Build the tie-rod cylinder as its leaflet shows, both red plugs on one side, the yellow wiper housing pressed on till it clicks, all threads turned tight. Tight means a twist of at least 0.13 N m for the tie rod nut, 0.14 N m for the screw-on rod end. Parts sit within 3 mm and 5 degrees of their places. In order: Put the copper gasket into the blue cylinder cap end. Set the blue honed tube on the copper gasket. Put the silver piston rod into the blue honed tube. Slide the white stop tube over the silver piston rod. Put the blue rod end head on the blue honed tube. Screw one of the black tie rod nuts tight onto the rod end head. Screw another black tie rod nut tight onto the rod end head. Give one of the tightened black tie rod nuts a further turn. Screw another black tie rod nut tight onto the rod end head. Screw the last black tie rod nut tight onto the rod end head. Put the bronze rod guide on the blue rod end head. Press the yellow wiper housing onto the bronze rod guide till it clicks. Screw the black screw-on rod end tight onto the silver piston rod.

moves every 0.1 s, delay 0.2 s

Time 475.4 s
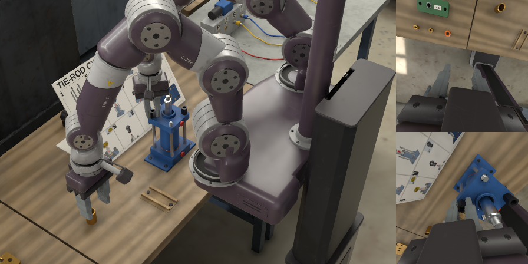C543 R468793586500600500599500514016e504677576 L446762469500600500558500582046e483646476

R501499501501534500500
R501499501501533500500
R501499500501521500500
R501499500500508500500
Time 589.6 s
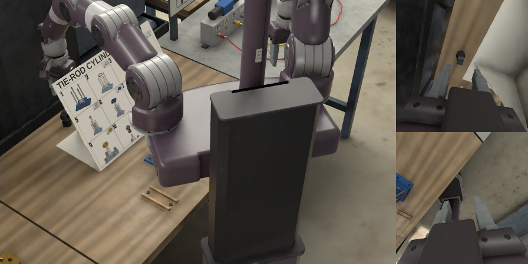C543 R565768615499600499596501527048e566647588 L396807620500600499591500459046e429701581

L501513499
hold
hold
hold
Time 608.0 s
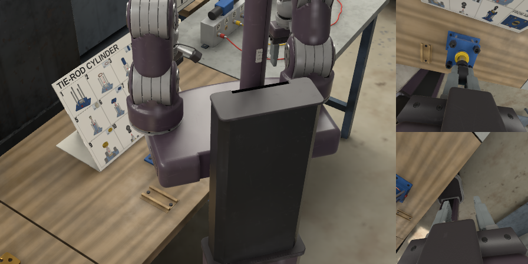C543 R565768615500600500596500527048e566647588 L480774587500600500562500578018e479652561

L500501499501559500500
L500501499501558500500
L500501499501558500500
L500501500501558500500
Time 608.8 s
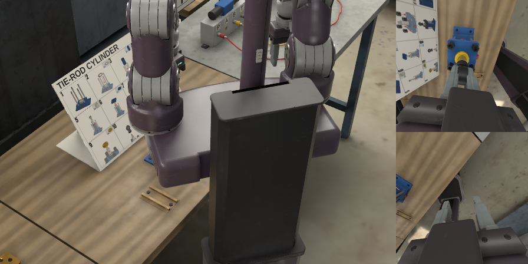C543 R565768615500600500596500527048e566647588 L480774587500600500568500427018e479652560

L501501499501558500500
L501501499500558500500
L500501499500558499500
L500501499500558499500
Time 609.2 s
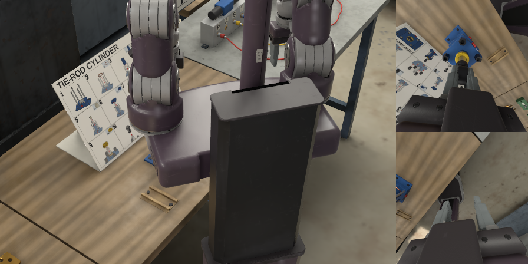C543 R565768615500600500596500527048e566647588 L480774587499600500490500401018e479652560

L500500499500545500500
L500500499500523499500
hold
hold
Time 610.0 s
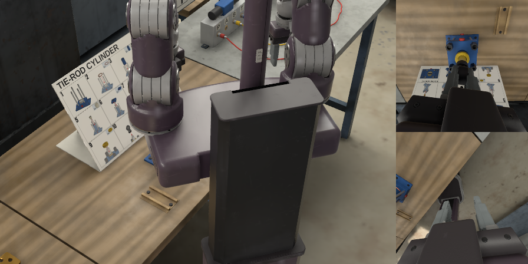C543 R565768615500600500596500527048e566647588 L480774587500600500426500433018e479652560

hold
L500500499500488499500
L500500498500465500500
L500499498500449500500
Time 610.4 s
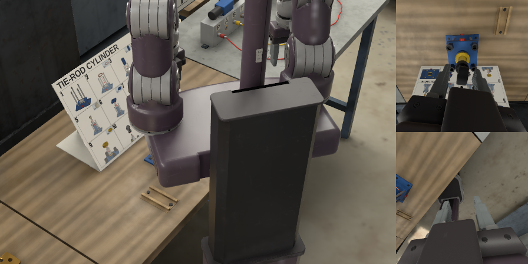C543 R565768615500600500596500527048e566647588 L480774587500600500427500431047e479652560

L500499499500443500500
L500499499500442500500
L500499499500443500500
L500499499500444500500
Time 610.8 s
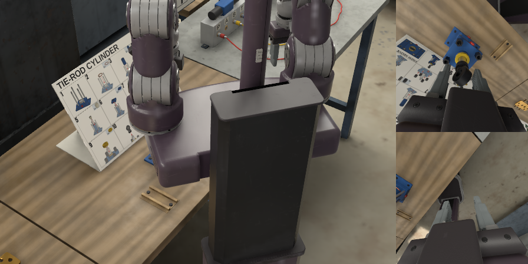C543 R565768615500600500596500527048e566647588 L480774587500600500494500400047e479652561

L499500499500443500500
L500500499500443500500
L500499499500443500500
L500499498500443500500
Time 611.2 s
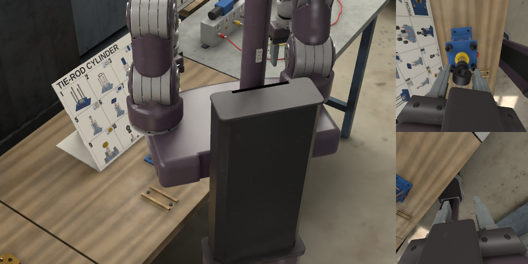C543 R565768615500600500596500527048e566647588 L480774587500600500571500430047e479652561

L500499498500443499500
L500499499500443499500
L500499499500443500500
L500500499500443500500
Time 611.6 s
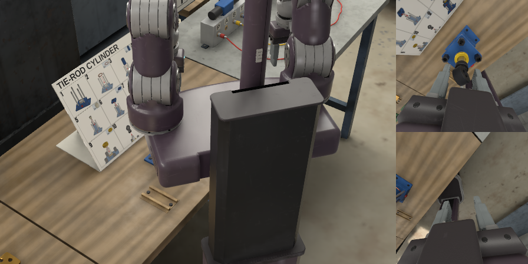C543 R565768615500600500596500527048e566647588 L480774587500600500600500508047e479652561

L500500499500442500500
L500499499500443500500
L500499498500443500500
L500500498500443499500
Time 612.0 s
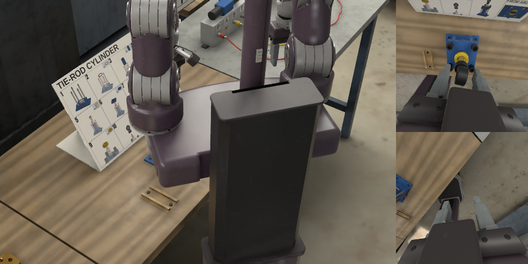C543 R565768615500600500596500527048e566647588 L480774587500600500559500581047e479652561

L500500499500444499500
L499499499500443500500
L500499498500443500500
L500499499500456500460
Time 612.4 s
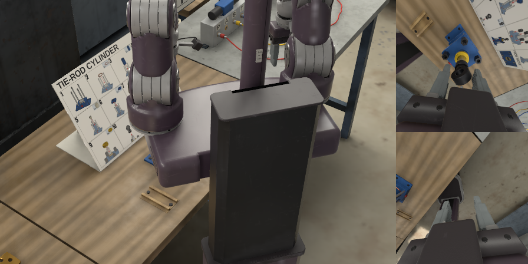C543 R565768615500600500596500527048e566647588 L480774587500600500478500597047e479652561

L500499499500479500460
L500500499500495500462
hold
L500500499501514500500
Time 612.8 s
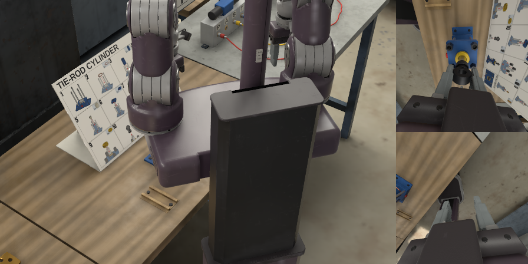C543 R565768615500600500596500527048e566647588 L480774587500600500433501574036e479652561

L500500499501536500500
L500500499500552501500
L500500499501557500500
L500500499501557500500
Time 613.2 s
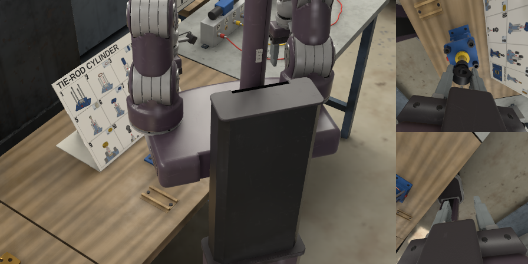C543 R565768615500600500596500527048e566647588 L480774587500600500462501593035e479652561

L500500499501557500500
L500500499501556500500
L500500499501557500500
L500500499501557500500
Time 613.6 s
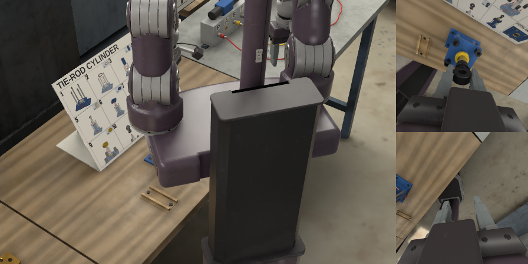C543 R565768615500600500596500527048e566647588 L480774587500600499545500589035e479652561

L500500499501557500500
L500500499500557500500
L500500500500557500500
L500500499500557500500
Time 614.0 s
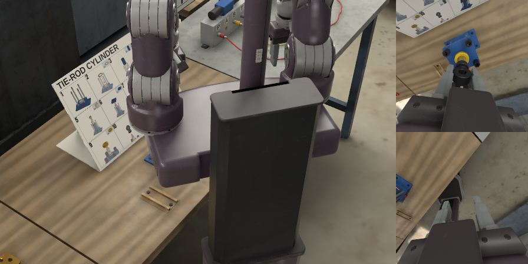C543 R565768615500600500596500527048e566647588 L480774587500600500594500534035e479652561

L500500499500556500500
L500500499500557500500
L500500499500558500500
L500500499500557500500
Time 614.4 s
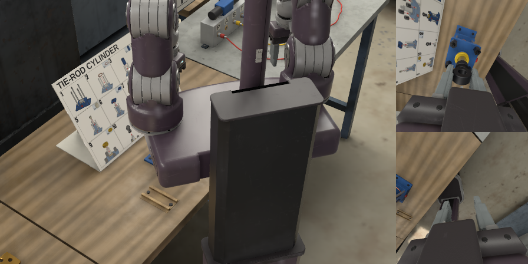C543 R565768615500600500596500527048e566647588 L480774587500600500582500443035e479652561

L500500499500556500500
L500500499501557500500
L500500499501557500500
L500500499500557500500
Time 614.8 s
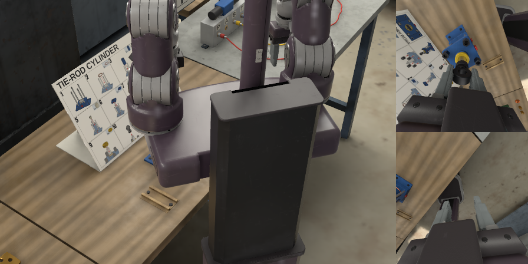C543 R565768615500600500596500527048e566647588 L480774587500600500521500402035e479652561

L500500499501557500500
L500499499501544500500
L500499499501522500500
hold
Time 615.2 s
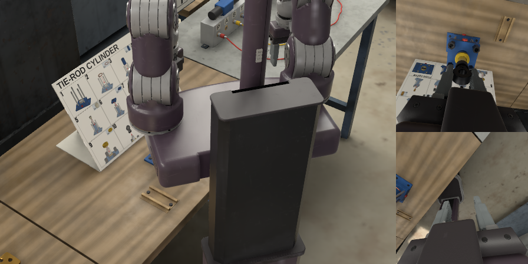C543 R565768615500600500596500527048e566647588 L480774587500600500433500426035e479652561

hold
L500499499500499500512
hold
hold
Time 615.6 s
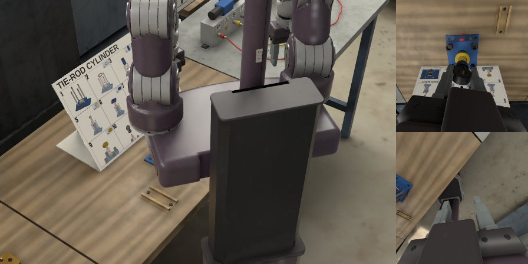C543 R565768615500600500596500527048e566647588 L480774587500600500425500433035e479652561

hold
L500500499500496500500
L500500499500477500500
L500499499500455500500
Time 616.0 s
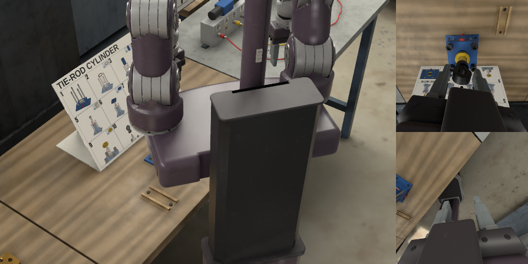C543 R565768615500600500596500527048e566647588 L480774587500600500426500432047e479652561

L500499498500445500500
L500499498500443500500
L500499499500442500500
L500500499500443500500
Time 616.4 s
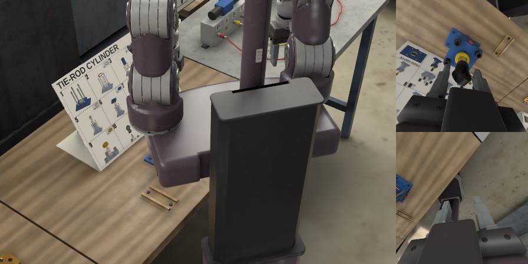C543 R565768615500600500596500527048e566647588 L480774587500600500483500401047e479652561

L500500499500443500500
L500499499500443500500
L500499499500443500500
L500499498500443500500
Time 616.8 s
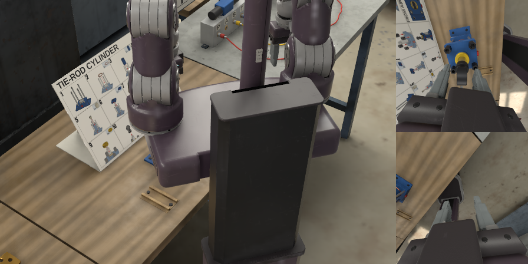C543 R565768615500600500596500527048e566647588 L480774587500600500563500423047e479653561

L500500498500443500500
L500500499500443499500
L500499499500444499500
L500499499500443500500
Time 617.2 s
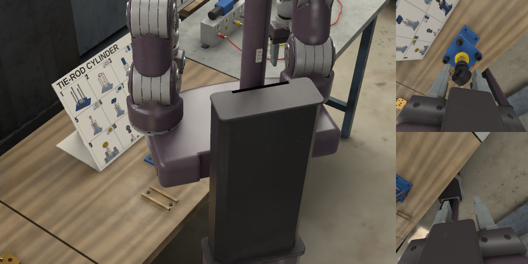C543 R565768615500600500596500527048e566647588 L480774587500600500600500497047e479652561

L500499498500443500500
L500499498500443500500
L500499499500443500500
L500500499500443500500
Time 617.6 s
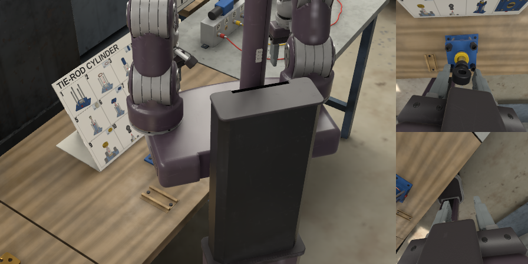C543 R565768615500600500596500527048e566647588 L480774587500600500568500573047e479652561

L500500499500442500500
L500499499500443500500
L500499499500443500500
L500499499501447500460
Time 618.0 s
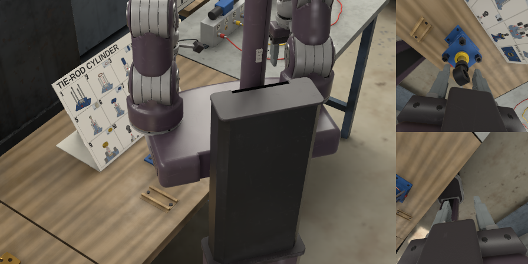C543 R565768615500600500596500527048e566647588 L480774587500600499488500599047e479652561

L500499498501467500460
L500499498500488500460
L500500499500498500482
L500500499500504500500
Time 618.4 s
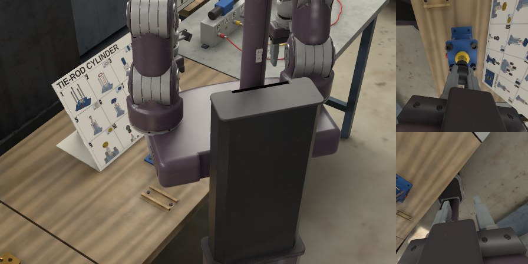C543 R565768615500600500596500527048e566647588 L480774587500600500433500574018e479652561

L500500499500525500500
L500500499500547500500
L500500499500556500500
L500500499500558500500
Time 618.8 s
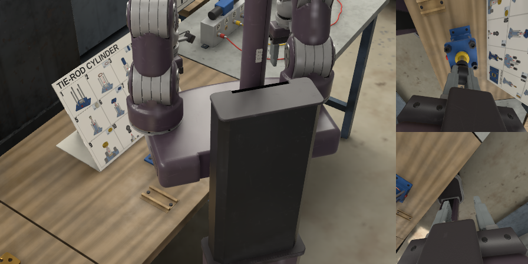C543 R565768615500600500596500527048e566647588 L480774587500600500453500588018e479652561

L500500499500558500500
L500500499501558500500
L500500499501558500500
L500500499501558500500
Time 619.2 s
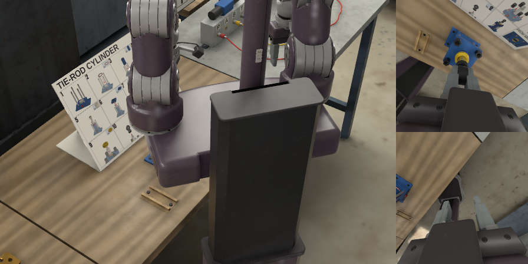C543 R565768615500600500596500527048e566647588 L480774587500600500537500593018e479652561

L500500499501559500500
L500500499501558500500
L500500499501558500500
L500500499501558500500
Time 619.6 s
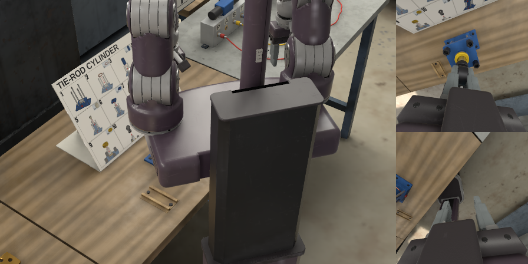C543 R565768615500600500596500527048e566647588 L480774587500600500591500541018e479652561

L500500500501559500500
L500500499501558500500
L500500499501558500500
L500500499501558500500
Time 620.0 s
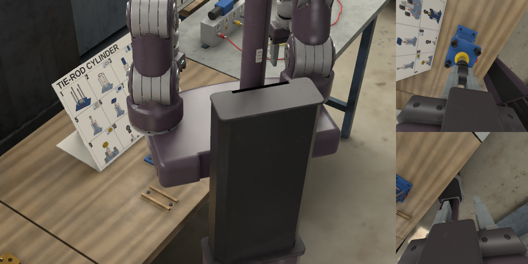C543 R565768615500600500596500527048e566647588 L480774587500600499590500457018e479652561

L500500499500559499500
L500500499501555499500
L500500499501534499500
hold
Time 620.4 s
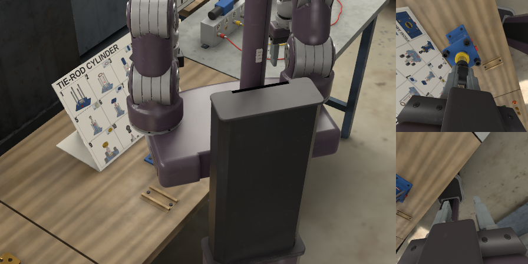C543 R565768615500600500596500527048e566647588 L480774587500600500515500401018e479652561

hold
hold
L501500499500500500529
hold
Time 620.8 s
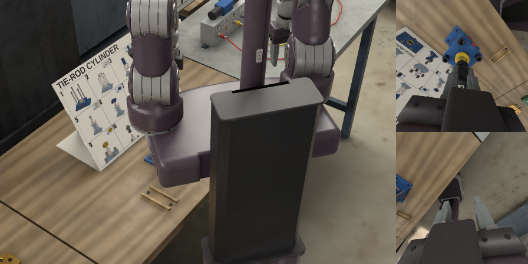C543 R565768615500600500596500527048e566647588 L480774587500600500495500400018e479652561

L500500499
hold
L500499499501488499500
L500499499500467499500
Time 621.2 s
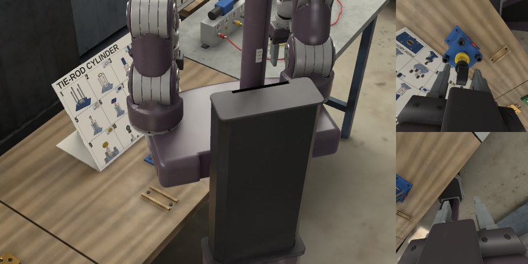C543 R565768615500600500596500527048e566647588 L480775587500600500494500400047e479653561

L500499498500453500500
L500499499500448500500
L500500499500448500500
L500500499500448500500
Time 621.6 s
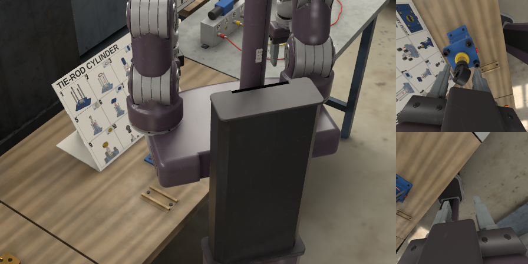C543 R565768615500600500596500527048e566647588 L480774587500600500544500410047e479652561

L500499499500448500500
L500499498500447499500
L500499498500448499500
L500500499500448500500
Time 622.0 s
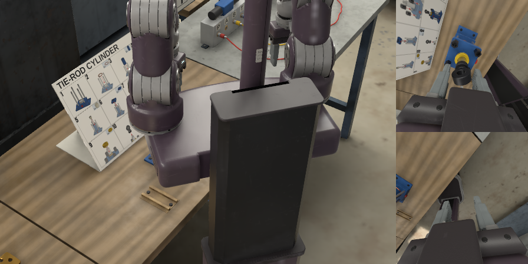C543 R565768615500600500596500527048e566647588 L480774587500600500595500468047e479652561

L500500499499448500500
L500499499500447499500
L500499499500447500500
L500499498500448500500
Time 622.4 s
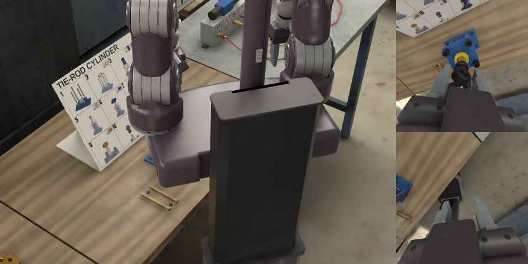C543 R565768615500600500596500527048e566647588 L480775587500600500594500535047e479653562

L500499498500448500500
L499499499500448500500
L500500499500460500460
L500500499501480500460
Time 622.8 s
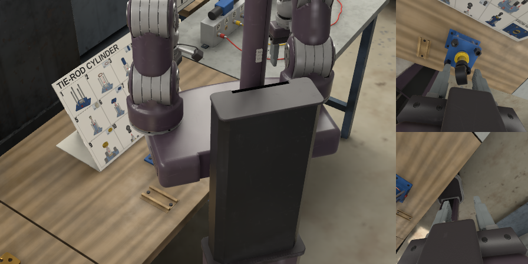C543 R565768615500600500596500527048e566647588 L480774587500600500532501595047e479652561

L500499499501495500462
hold
L500500499500512500500
L500500499500532500500
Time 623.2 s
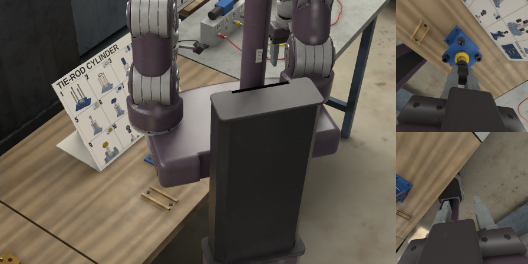C543 R565768615500600500596500527048e566647588 L480774587500600500505500600018e479652561

L500500499500547500500
L500500499500551500500
L500500499500551500500
L500500499500551500500
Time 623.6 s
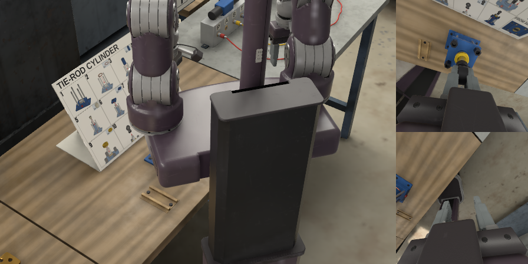C543 R565768615500600500596500527048e566647588 L480774587500600500553500585018e479652561

L500500499500551500500
L500500499500551500500
L500500499500551500500
L500500499500551500500
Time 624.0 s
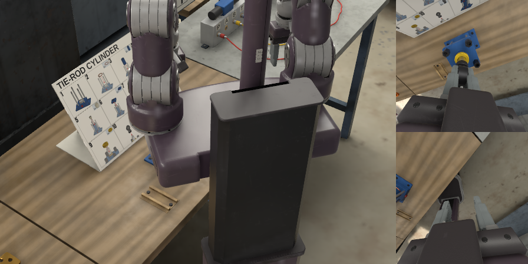C543 R565768615500600500596500527048e566647588 L480774587500600500597500525018e479652562

L500500499500540500500
L500500499500520500500
hold
hold
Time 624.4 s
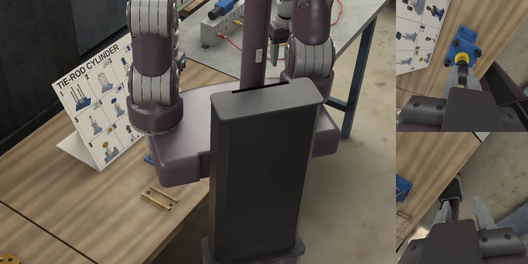C543 R565768615500600500596500527048e566647588 L480774587500600500594500465018e479652562

L500500499500500500529
hold
hold
hold
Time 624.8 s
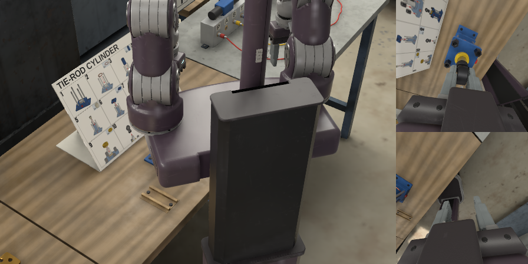C543 R565768615500600500596500527048e566647588 L480775587500600500592500461039e479652562

L500499499501496500500
L500499499501478500500
L500499498500459499500
L500500498500450499500
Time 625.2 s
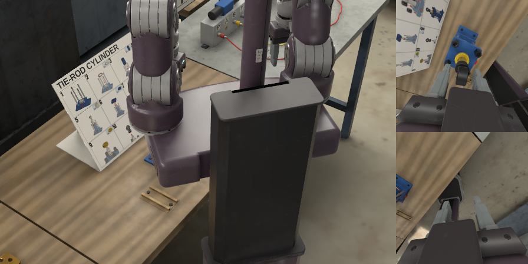C543 R565768615500600500596500527048e566647588 L480775587500600500594500467047e479652562

L500500499500448500500
L500499499499447500500
L500499499500447499500
L500499499500447500500
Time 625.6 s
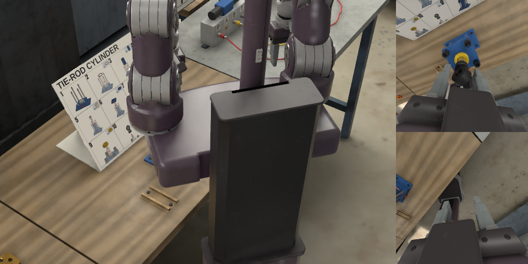C543 R565768615500600500596500527048e566647588 L480775587500600500592500539047e479652562

L500499498500448500500
L500499499500448500500
L500500499500448500500
L500500499500448500500
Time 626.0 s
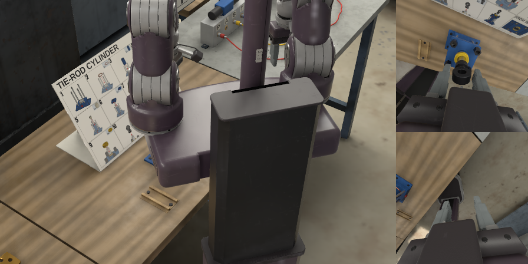C543 R565768615500600500596500527048e566647588 L480775587500600500537500593047e479652562

L500499499500448500500
L500499499500448500500
L500499498501448500500
L500499498501448500500
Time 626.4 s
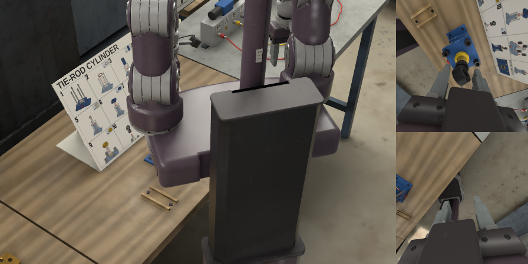C543 R565768615500600500596500527048e566647588 L480775587500600499460501592047e479652562

L500499498500452500460
L499500499500470500460
L499500499500489500460
L500500499500498500481
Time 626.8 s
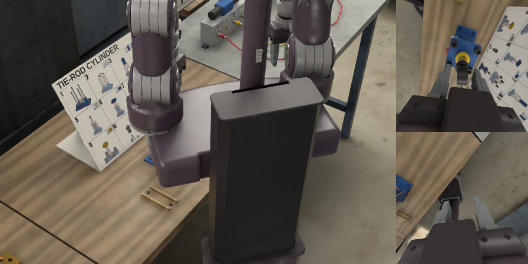C543 R565768615500600500596500527048e566647588 L480775587500600500412500548045e479652562

L500500499500504500500
L500500499500523500500
L500500499500542500500
L500500499500551500500
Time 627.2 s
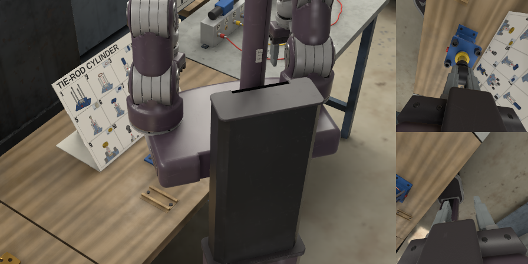C543 R565768615500600500596500527048e566647588 L480775587500600500410500544018e479652562

L500500499500552500500
L500500499500552500500
L500501499500552500500
L500502499500554500500
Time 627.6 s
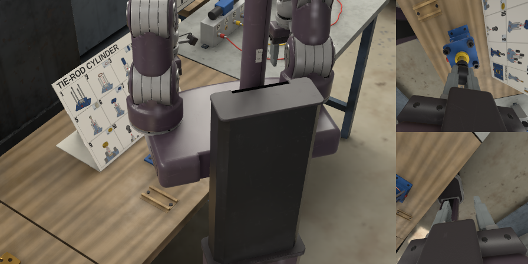C543 R565768615500600500596500527048e566647588 L480775587500600500465500594018e479652562

L500505499501557500500
L500507499501559500500
L500509499501558500500
L500509499501554500500
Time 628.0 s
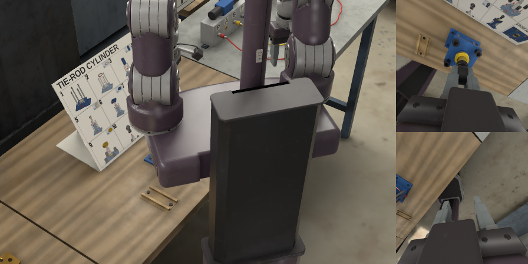C543 R565768615500600500596500527048e566647588 L480775587500600500545500589018e479652562

L500509499501551500500
L500509499501549500500
L500509499501549500500
L500509499501550500500
